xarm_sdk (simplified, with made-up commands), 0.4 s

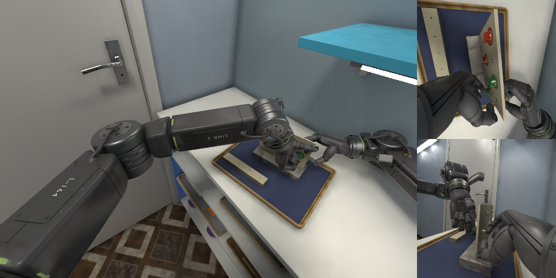R 522 -229 62, -31 73 -61, 57 65 50, 7, tips 14 25 90, 15 53 90, 5 36 62, -8 34 56, -18 33 50. L 502 -218 86, 8 -95 -32, -20 -33 92, 14, tips 14 -20 91, 14 -58 90, 5 -37 62, -8 -33 56, -17 -33 50. Base. Camera 138 6 449, 75 7 -66, 10 -100 0
right.set_servo_cartesian([522.3, -228.6, 62.4, 140.5, -38.3, 165.9])
right.set_gripper_position(72)
right.move_thumb(14.1, 25.2, 90.3)
right.move_index(14.9, 52.7, 90.4)
right.move_middle(4.8, 36.4, 62.1)
right.move_ring(-8.2, 33.9, 55.6)
right.move_little(-18.0, 33.0, 50.1)
left.set_servo_cartesian([501.9, -218.5, 86.3, 109.0, -12.5, 0.3])
left.set_gripper_position(149)
left.move_thumb(14.2, -20.4, 90.8)
left.move_index(14.3, -57.7, 90.3)
left.move_middle(5.5, -36.6, 62.3)
left.move_ring(-8.0, -33.3, 55.5)
left.move_little(-17.5, -32.8, 49.9)
base.move(0.0, 0.0, 0.0)

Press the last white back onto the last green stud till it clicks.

right.set_servo_cartesian([527.2, -234.7, 65.3, 139.8, -37.8, 163.9])
right.set_gripper_position(79)
right.move_thumb(14.2, 25.3, 90.3)
right.move_index(13.9, 53.9, 93.0)
right.move_middle(5.3, 36.9, 61.6)
right.move_little(-17.5, 32.9, 49.8)
left.set_servo_cartesian([492.3, -206.6, 88.6, 108.7, -12.9, 0.1])
left.set_gripper_position(152)
left.move_thumb(14.0, -20.5, 90.8)
left.move_index(14.3, -58.7, 94.3)
left.move_middle(5.5, -36.7, 61.8)
left.move_ring(-8.0, -33.4, 55.1)
left.move_little(-17.3, -32.8, 50.0)
base.move(0.0, 0.2, 0.0)
